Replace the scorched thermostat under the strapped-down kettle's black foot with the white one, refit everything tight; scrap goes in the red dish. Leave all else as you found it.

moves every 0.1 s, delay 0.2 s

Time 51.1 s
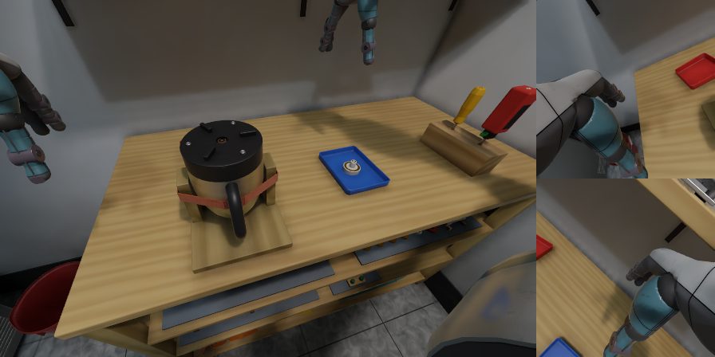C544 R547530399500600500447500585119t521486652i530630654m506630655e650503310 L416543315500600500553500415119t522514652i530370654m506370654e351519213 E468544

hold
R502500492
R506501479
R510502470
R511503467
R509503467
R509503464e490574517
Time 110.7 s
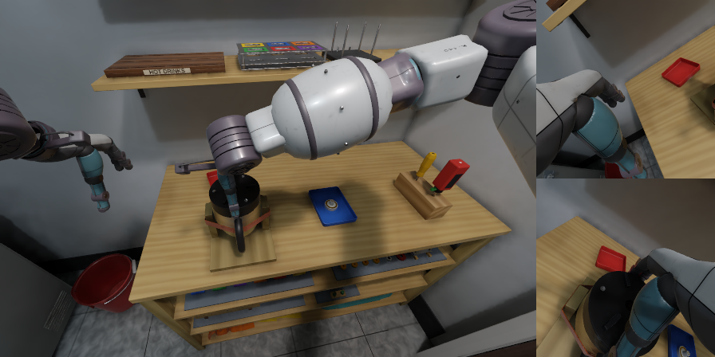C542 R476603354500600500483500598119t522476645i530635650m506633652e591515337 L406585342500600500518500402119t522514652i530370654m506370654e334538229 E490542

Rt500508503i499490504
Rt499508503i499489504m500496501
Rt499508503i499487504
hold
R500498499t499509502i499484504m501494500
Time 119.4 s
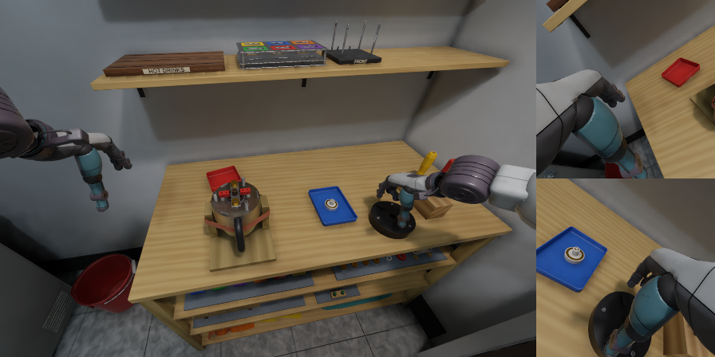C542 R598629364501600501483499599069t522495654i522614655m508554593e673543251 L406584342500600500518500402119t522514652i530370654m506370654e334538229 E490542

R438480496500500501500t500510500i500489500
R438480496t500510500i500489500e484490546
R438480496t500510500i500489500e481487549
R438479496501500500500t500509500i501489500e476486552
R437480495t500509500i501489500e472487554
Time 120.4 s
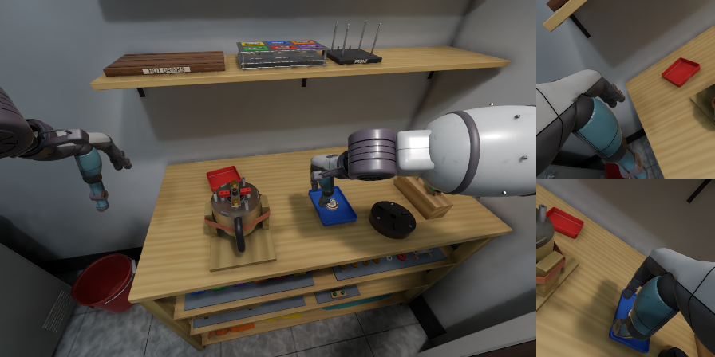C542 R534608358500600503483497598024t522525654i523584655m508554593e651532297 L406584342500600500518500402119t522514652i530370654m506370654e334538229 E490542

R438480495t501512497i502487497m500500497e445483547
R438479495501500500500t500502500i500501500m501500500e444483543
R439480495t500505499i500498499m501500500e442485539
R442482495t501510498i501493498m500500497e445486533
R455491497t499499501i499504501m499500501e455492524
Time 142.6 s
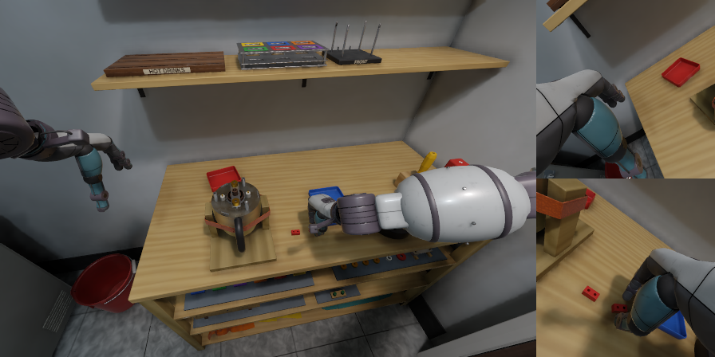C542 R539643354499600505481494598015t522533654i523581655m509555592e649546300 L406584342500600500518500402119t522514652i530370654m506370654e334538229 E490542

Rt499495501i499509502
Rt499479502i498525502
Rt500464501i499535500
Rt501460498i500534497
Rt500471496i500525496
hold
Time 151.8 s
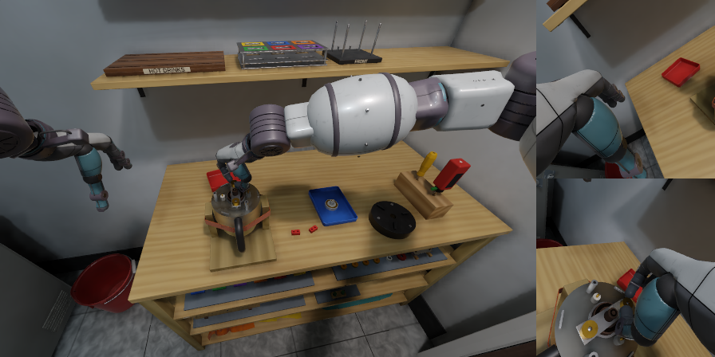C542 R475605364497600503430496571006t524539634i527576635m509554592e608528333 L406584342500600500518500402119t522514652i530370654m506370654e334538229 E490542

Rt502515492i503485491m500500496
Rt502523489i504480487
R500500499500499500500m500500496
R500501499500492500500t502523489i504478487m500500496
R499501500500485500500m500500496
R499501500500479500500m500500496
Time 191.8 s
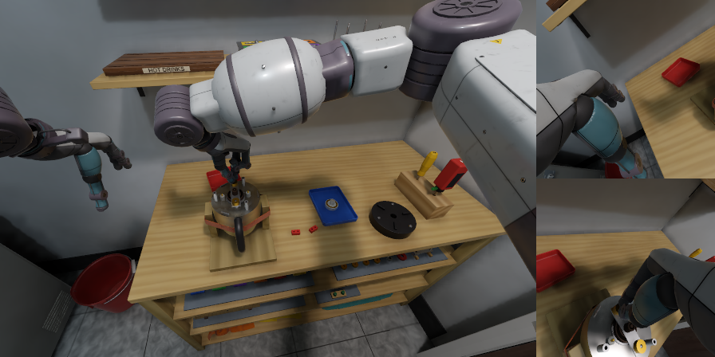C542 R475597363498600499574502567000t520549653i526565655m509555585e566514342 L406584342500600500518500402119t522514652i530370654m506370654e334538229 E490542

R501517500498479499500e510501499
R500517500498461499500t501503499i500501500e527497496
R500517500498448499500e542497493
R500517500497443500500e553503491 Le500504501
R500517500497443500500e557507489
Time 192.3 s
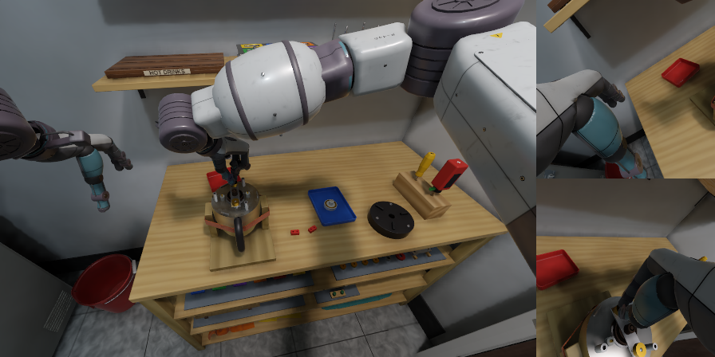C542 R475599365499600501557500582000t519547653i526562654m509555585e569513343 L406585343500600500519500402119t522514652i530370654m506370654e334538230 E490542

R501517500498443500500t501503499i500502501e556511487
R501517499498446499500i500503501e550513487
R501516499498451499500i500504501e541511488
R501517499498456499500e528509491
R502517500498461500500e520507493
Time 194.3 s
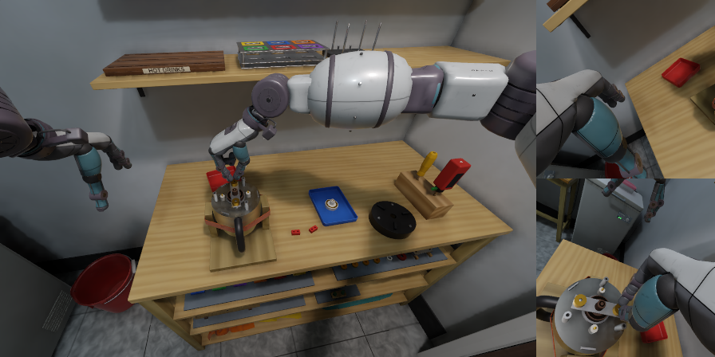C542 R474596363502600500401502512000t520549651i527566655m509555585e608528333 L406584342500600500518500402119t522514652i530370654m506370654e334538229 E490542

R500501499500535500500t500493502i499503501m500500510e500515502
R501502501500536500500t500496501
R501500501501538499500t500498500
R501501499501541499500t501501500
R499501498501545499500i500499500e467496514
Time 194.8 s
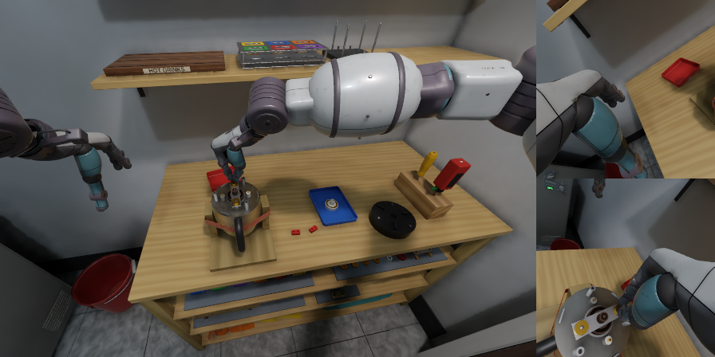C542 R475596363501600498425502566000t520546653i526567656m509554590e608526333 L406584342500600500518500402119t522514652i530370654m506370654e334538229 E490542

R499501499500550499500
R499501499500554498500t500501500i499498499e447495518
R500500499500556498500t500502500
R499500498500556497500e438489514
R500503497500556497500t501502501e435467508
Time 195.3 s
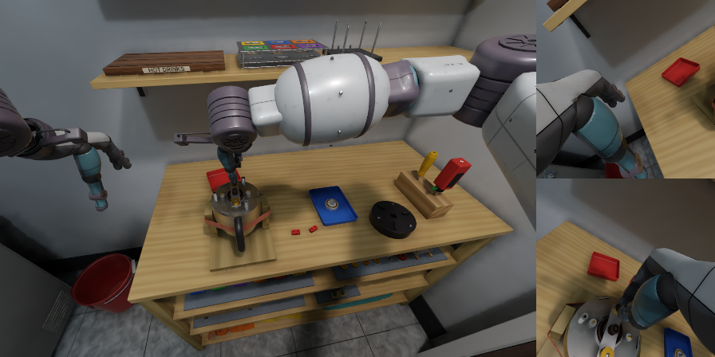C542 R475596363498600497499503600000t521547653i526566656m509555593e591525339 L406584342500600500518500402119t522514652i530370654m506370654e334538229 E490542

R499500499500553497500t501503501i500498500e438454501
R499505499500534498500t501504500i500498500
R500512499t501503499i501495499
R503518499499498498500t501503499m500500497
R501516499499488499500i500497499e502501500
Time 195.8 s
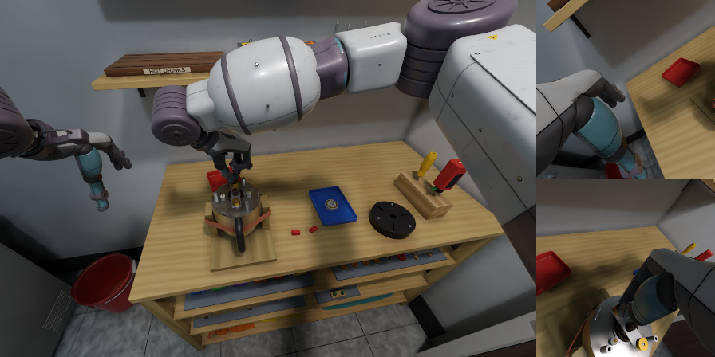C542 R475597363497600500576502564000t521549654i525567656m509555593e565514343 L406584342500600500519500402119t522514652i530370654m506370654e334538229 E490542

R500516499498470499500t501506499i501496499m500499497e519498498
R500515500498454499500t500509498i501492498m500500497e537497495
R501515501498445500500t501508498i502491497m500500496e548500492
R501515501498443500500m500500496e553501489
R501515501498442500500m500500496e556508488 Le500498500
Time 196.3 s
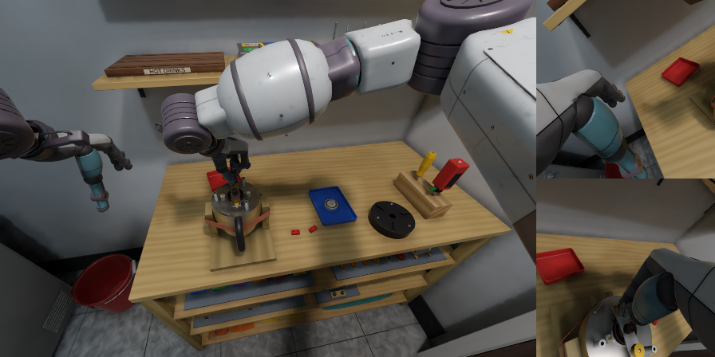C542 R475598364499600500549501587000t521550653i525565655m509554589e571511342 L406584342500600500518500402119t522514652i530370654m506370654e334539230 E490542

R500515501499443500500m500500496e555510486
R500515500499448501500e546513488 Le500503501
R500515501499454501500i501491497m500500496e535510489
R501515500498459500500e525508492
R501515501498464500500e515506495
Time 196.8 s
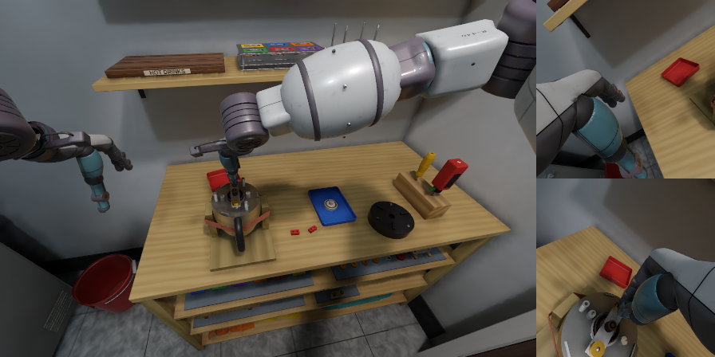C542 R474599364502600500455501589000t522549654i526564655m509555583e596511335 L406584342500600501519501402119t522514652i530370654m506370654e333538230 E490542

R501515501499468500500m500501498e511506497
R501515501499469500500e506510500
R500515501499470500500
R500514501498470501500e506535505
R500514501498470500500e507552507
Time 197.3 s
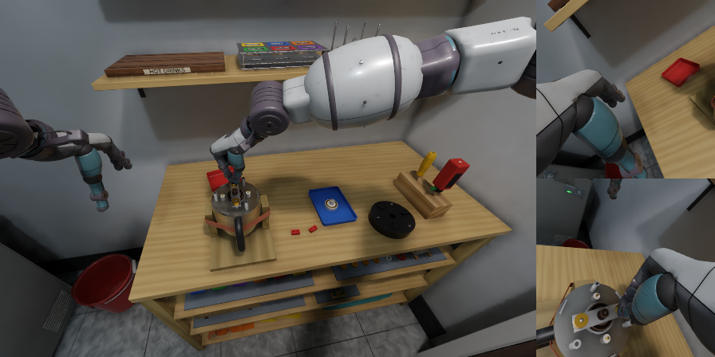C542 R474598364502600500411502545000t522549654i525564655m509556579e604511332 L406584342500600500518500402119t522514652i530370654m506370654e334538230 E490542

R500514501499470500500i501494498e502559508
R500510501499478500500i501492497e498543506
R500502501499489500500e500520502
R500497501499499500500
R500494501500506500500
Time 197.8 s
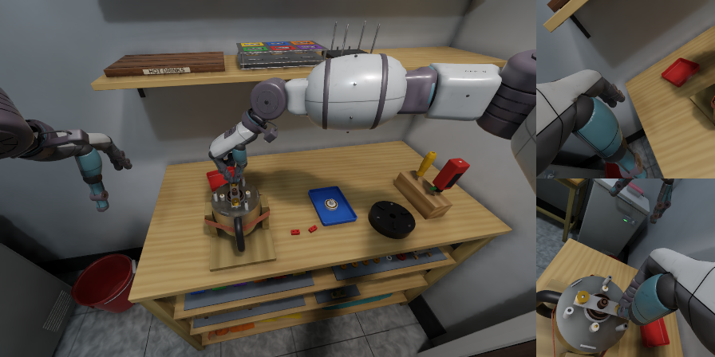C542 R474598364502600501400502499000t522549654i525564655m509556579e605530334 L406584342500600500518500402119t522514652i530370654m506370654e333538230 E490542

R500494501500508500500i501493498
hold
R500500499
Rt501504499i501496499m500500502
Rt500503499i500498499m500499506
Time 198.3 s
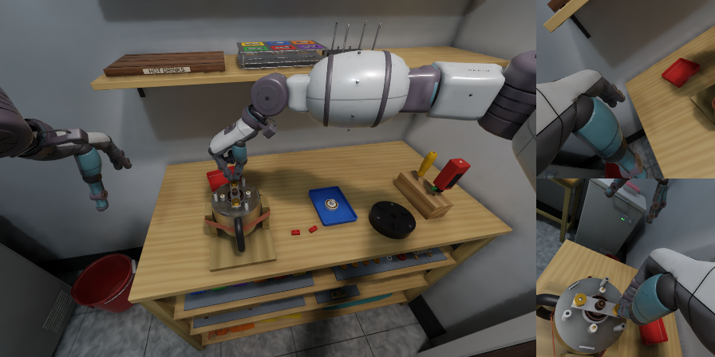C542 R474596364502600500400502504000t521550653i525565655m509556579e607529334 L406584342500600500518500402119t522514652i530370654m506370654e334538229 E490542

R500501500m500499508
Rm500499508
Rt501504499i500501500m500500506
Rt501504499m500500505
Rt501503499i500502501m500500504
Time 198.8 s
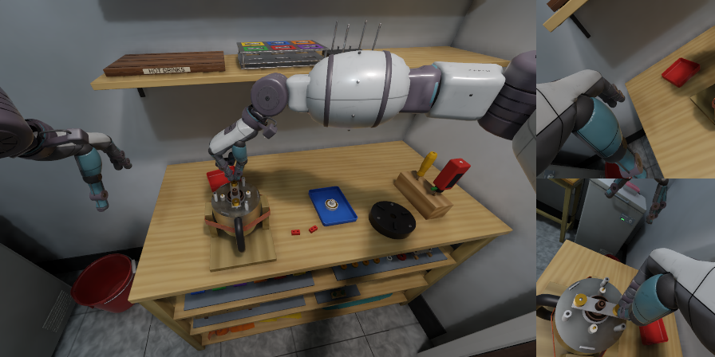C542 R474596363502600500400502504000t521548654i525563655m509554586e607529333 L406584342500600500518500402119t522514652i530370654m506370654e334538229 E490542

R500500500500502500500
R501499497500510500500
R501498495500519500500t500505499i500499500
R502497493500526500500i500498499m500500499e506477494
R502499491500529500500m500500498e506484495
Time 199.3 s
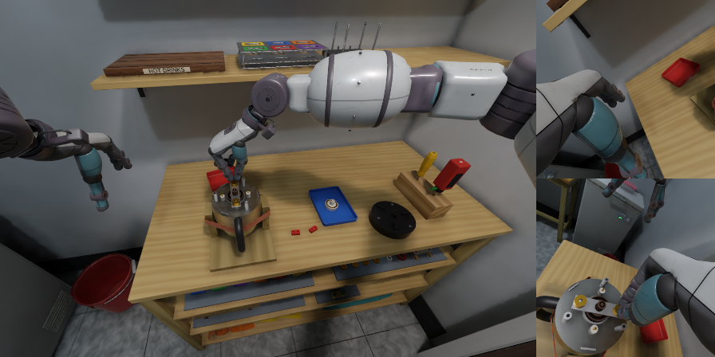C542 R474596363502600500400502510000t521548654i525565655m509554592e607528333 L406584342500600500518500402119t522514652i530370654m506370654e334538229 E490542

R502500491501531500500t501505499i501497499m500500497e501494498
R502501491501533500500i501496499m500500497e499497500
R502501491500534500500m500500496e493496503
R501500490500537500500t501503499e483495507
R502502489500541499500i500497499m500500499e475496511
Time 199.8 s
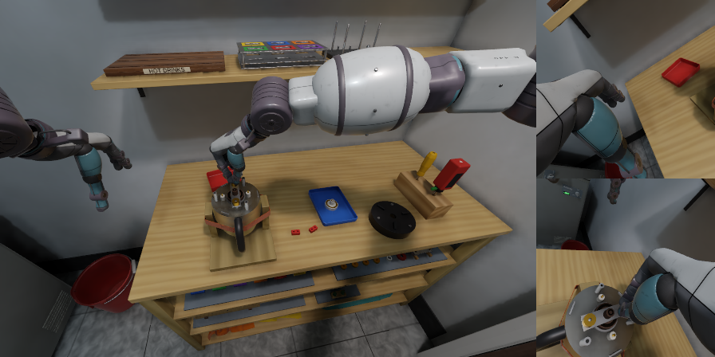C542 R475596359501600499419502558000t521550653i525567656m509554589e609521331 L406584342500600500518500402119t522514652i530370654m506370654e334538229 E490542

R501499489501543499500e467493513
R502500488500543499500e461494515 Le501503501
R502501488500543498500i501496499e457496516
R502503487500543498500m500500499e453499516
R501499488500543498500e450496513
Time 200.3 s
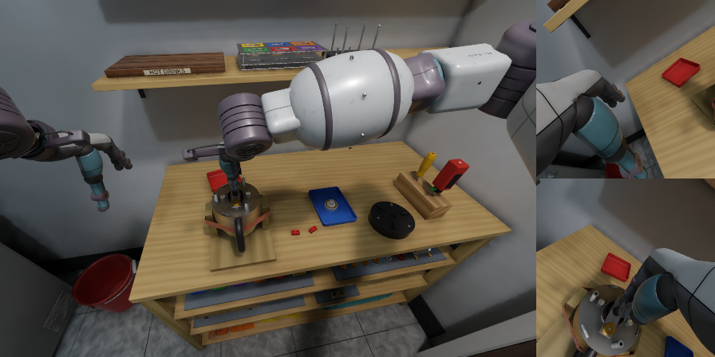C542 R476595354499600498477502597000t521550653i525567655m509554587e597519336 L406584342500600500519500402119t522514652i530370654m506370654e334538229 E490542

R502501487499542498500i500497499e448482508
R502500488499541498500t500503498e447459501
R502501488499540497500e449455497 Le500501500
R501499491500533498500i501497499e460464495
R501502493499524498500e470475495
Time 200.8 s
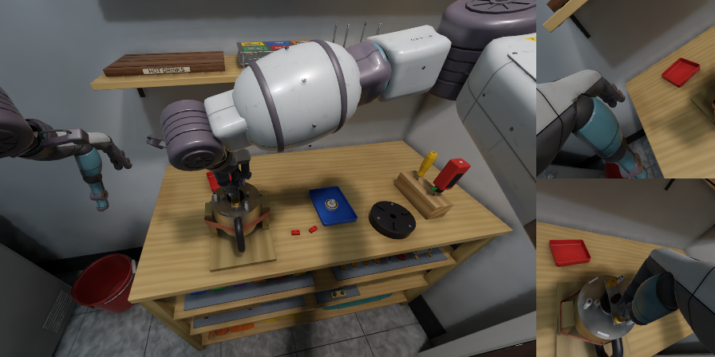C542 R478596347497600499550503587000t521550653i525566655m509554586e574511341 L406584342500600500518500402119t522514652i530370654m506370654e334539229 E490542

R502503496499513498500e481484496
Rm500500499
hold
hold
hold
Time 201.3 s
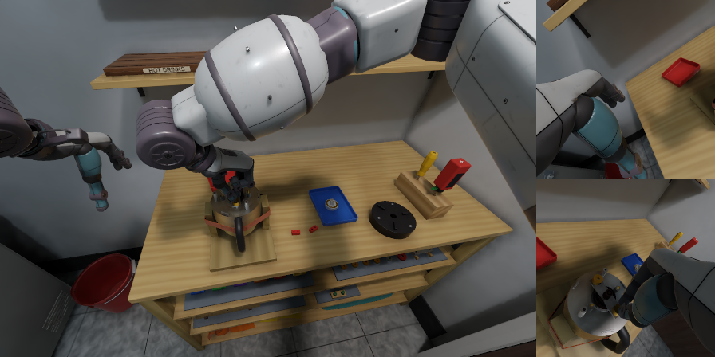C542 R479596344499600500578501563000t521550652i526566655m509554586e561499338 L406584342500600500518500402119t522514652i530370654m506370654e334539229 E490542

hold
R499501500499495500500
R499503500499491501500
R500509500500493501500
R501514500500496500500
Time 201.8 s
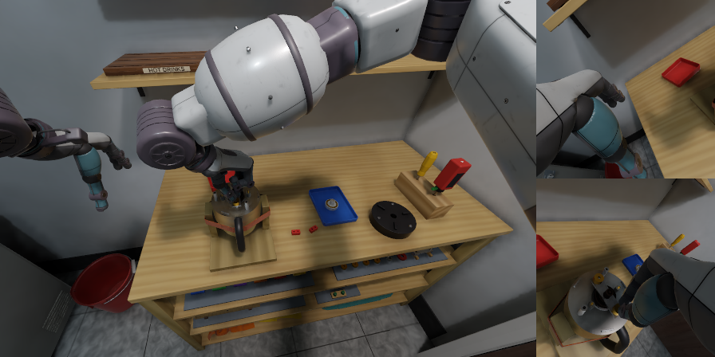C542 R478596344499600498575502566000t521550652i526566655m509554585e562499338 L406584342500600500518500402119t522514652i530370654m506370654e334538229 E490542

R500515500500494500500
R499516500499488500500t500503499
R499517501499472500500t501503499e517501499
R499517501498456500500i501500500e533499496
R500517501498447501500e548502493
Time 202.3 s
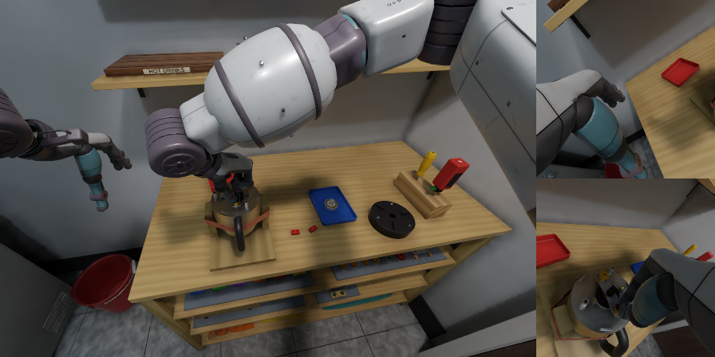C542 R478598346499600500563501578000t520549653i526564655m509554585e564500340 L406584342500600500518500402119t522514652i530370654m506370654e333539230 E490542

R500516500498445501500e554507491
R500516500498445500500t500504499e558512490
R500516500498446500500e556514488
R501516500498449500500t500504498i500503501e549512487
R501516499498452500500t500504498i500504501e537506487
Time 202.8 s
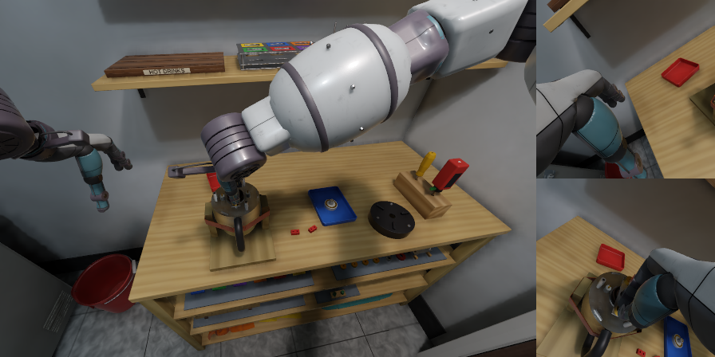C542 R477599346501600500475500597000t520547653i527562654m509554585e586499335 L406584342500600500518500402119t522514652i530370654m506370654e333539230 E490542

R501516499498458500500t500504498
R501516499498466499500e509496494
R502516500498472499500t500503499e496484495
R502516500498474499500i500505502
R502516500498475499500
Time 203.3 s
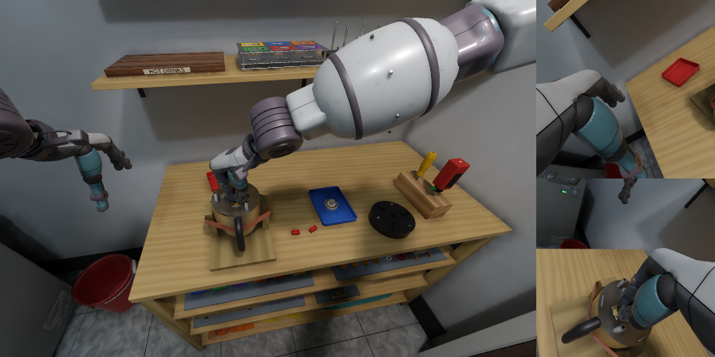C542 R477599346501600500416500554000t520547652i527562653m509554585e603497327 L406584342500600500518500402119t522514652i530370654m506370654e333539230 E490542

R502516500499477499500e498509505
R502516501499478499500e509535511
R502515500499478499500e517551513
R502515500499478499500e514555513
R502511500499483498500t500503499i500507502e509544510
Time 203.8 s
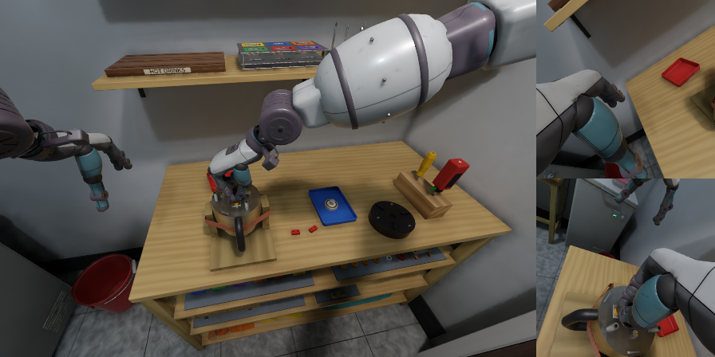C542 R477599346500600500401500515000t520546652i527561653m509554585e604495327 L406584342500600500518500402119t522514652i530370654m506370654e334539230 E490542

R502504501499491498500e504524505
R501499501500500499500
R501496501500507499500t500502499i500504501
R501495500500514500500t500505498i500499500m500500499
R500496499500520500500t501506498i500495498m500500497
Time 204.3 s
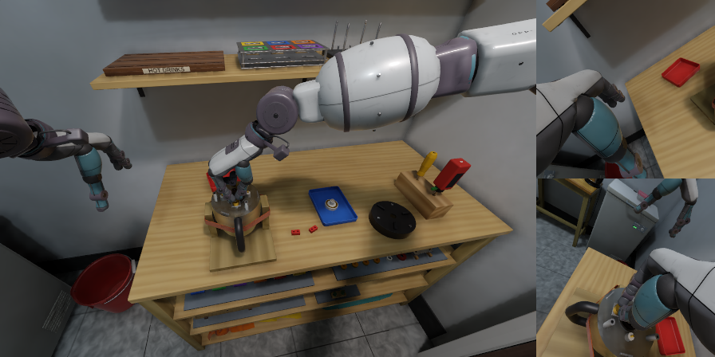C542 R478598345501600500400501498000t520548652i527566655m509554585e609510329 L406584342500600500518500402119t522514652i530370654m506370654e334539229 E490542

R501499499500524500500t501506499i500494498m500500496e495473493
R500501499500526499500t501502501i500498500m500500496e499492498
R500502499500528499500t501501500i499500500m500501499e505515503
R500501500500531500500i500499500m500500502e506535508
R501501501500534500500t501501500m500500503e503536511
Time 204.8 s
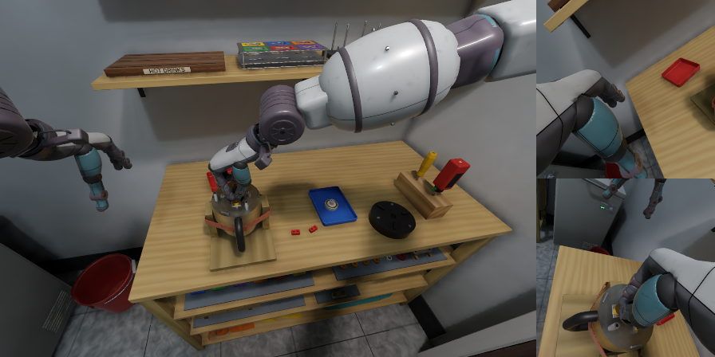C542 R478597345502600499407502536000t520550652i527566655m509555581e608501327 L406584342500600500518500402119t522514652i530370654m506370654e334539230 E490542

R501499501501537500500m500500503
R501503499500541499500m500500502
R499498499501546499500e464497516
R499501498500550499500e452495519
R499501499501553498500e442492520
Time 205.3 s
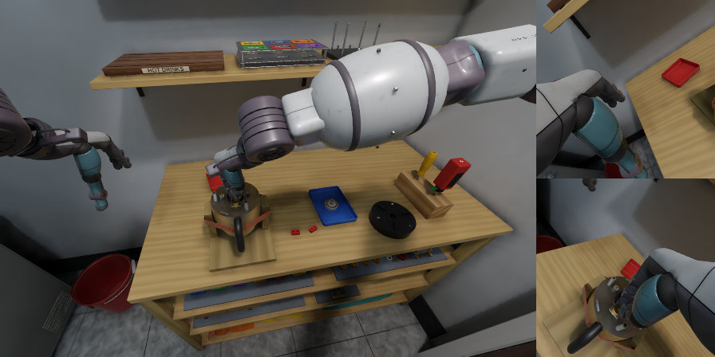C542 R478596345500600497449502586000t520550652i527566655m509555585e606513331 L406583342500600500518500402119t522514652i530370654m506370654e334538229 E490542

R500502499500554498500
R500500499500554498500e440498515
R501503497499554497500t501502500i500498499e441498512
R500501498500551497500e447496508
R500509497499533497500
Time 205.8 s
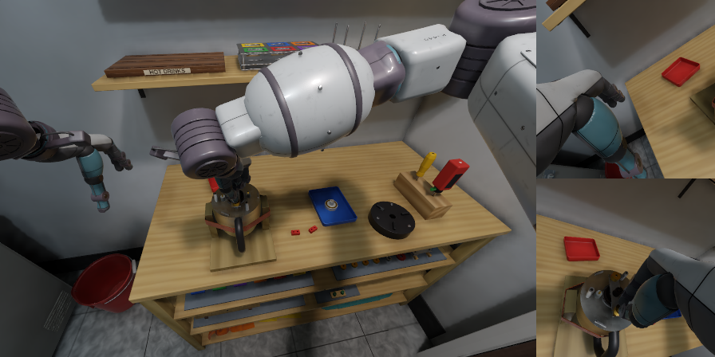C542 R478597345497600498540503592000t520550652i527566655m509555585e581513340 L406585342500600500519500402119t522514652i530370654m506370654e334539229 E490542

R499511499
R502516499499498498500
R501516499499488499500
R500517499498471499500t501502499e518499498
R500517499498455500500e536498494
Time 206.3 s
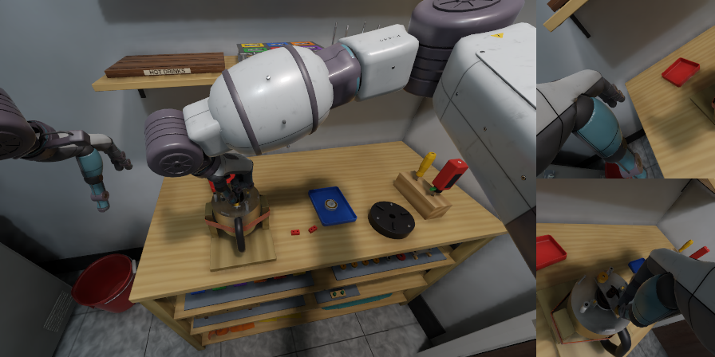C542 R478599346498600500569501572000t520549653i527564654m509555585e566513343 L406585342500600500518500402119t522514652i530370654m506370654e333539230 E490542

R500517499497447500500e548500491
R501516499497445500500t501503499e555505488
R501516499497444499500i500502501e559509486
R501516499498445499500t501503499e556511484
R501516499498449500500t501503499e549511484
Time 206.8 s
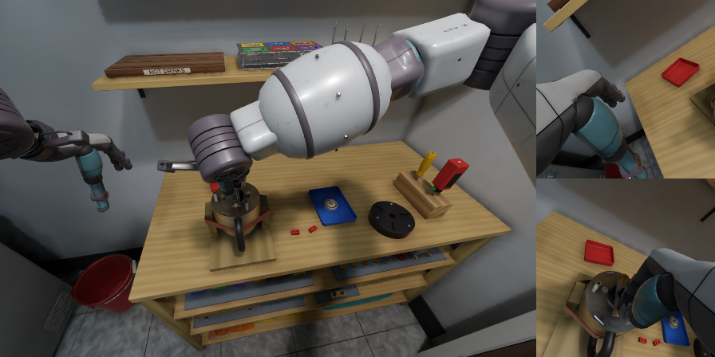C542 R477599346500600500495500600000t520548652i527563654m509555585e584509339 L406584342500600500518500402119t522514652i530370654m506370654e333539230 E490542

R502516499498452500500t501503499e540509486
R502516500498457500500i500504501e528507489
R502516500498464499500t501503499i500504501e516502492 Le500499500
R502516500498468499500e507500496
R502516500498470499500t501502499e502500498
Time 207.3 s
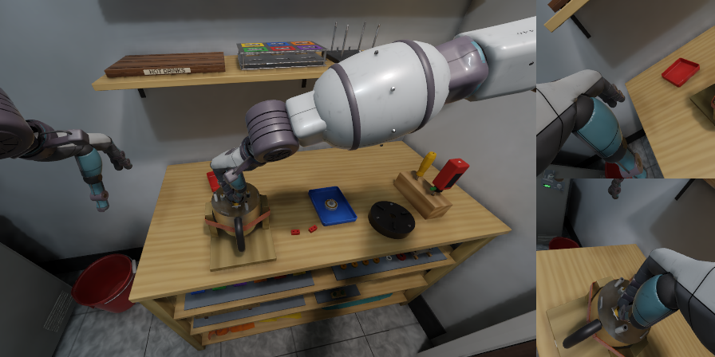C542 R477599346501600500422500562000t520547652i527562654m509555585e607509331 L406584342500600500518500402119t522514652i530370654m506370654e333539230 E490542

R503516501498471499500i500505502e499503501
R503516501498472499500
R502516501499473499500t501507498i500501500e504532507
R502515501499475499500t501508498i500499500m500500497e505548509
R503508501499483499500t502509498i500496499m500500496e505541506
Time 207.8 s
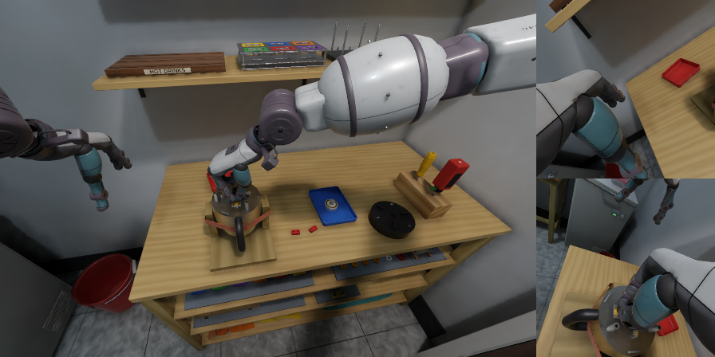C542 R477599346500600500401500515000t520547652i527562653m509555585e609508329 L406584342500600500519500402119t522514652i530370654m506370654e334538230 E490542

R503501502t502509498e503519502
R502497502500503499500t502508499i500498500m500501498e501500499
R501495502500508499500t502508499i500496499
R500495500500507500500t502508498i500495498m500501498
Rt502508498
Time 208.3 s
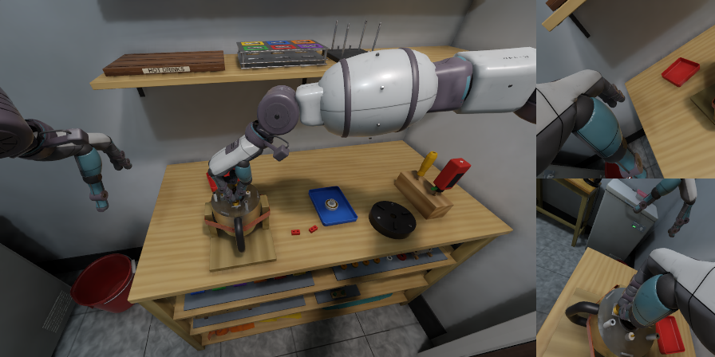C542 R478597345501600500400501500000t519550652i527564655m509555581e612521329 L406584342500600500518500402119t522514652i530370654m506370654e334538229 E490542

Ri500494498
hold
Rt502505499i500496499
Rt502503499i500497499m500499502
R500500500500507500500i500498499m500499504
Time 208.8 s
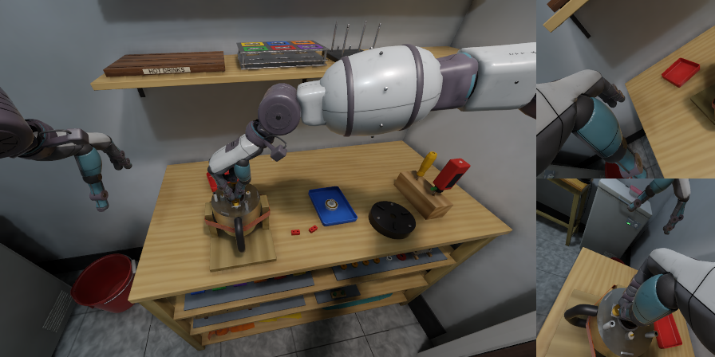C542 R478597345501600500400501504000t519550653i526565655m509556579e612519329 L406584342500600500518500402119t522514652i530370654m506370654e334538229 E490542

R501500500500518499500m500499504
R501500499500527499500m500500503e502492497
R501500499501530499500m500500502e503509500
R501501499501533500500t502503499m500500502
R501501500501535500500
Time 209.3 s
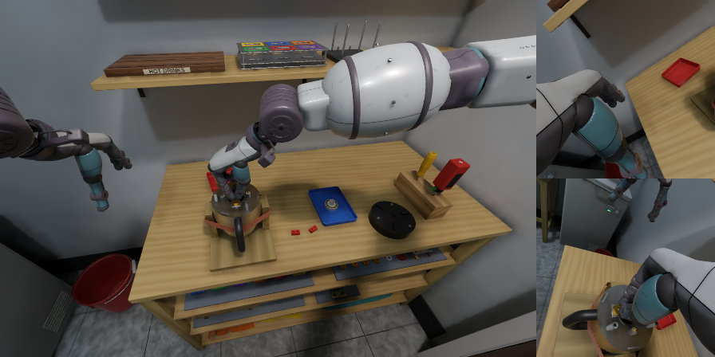C542 R478597345502600499405502531000t519550653i525565655m509555583e613516329 L406584342500600500518500402119t522514652i530370654m506370654e334538229 E490542

R500500500501536500500
R499500499500539499500i501498500e476498512
R500500499500544499500t502503499
R499500499501548499500e455495519
R500502499501551498500e447496521
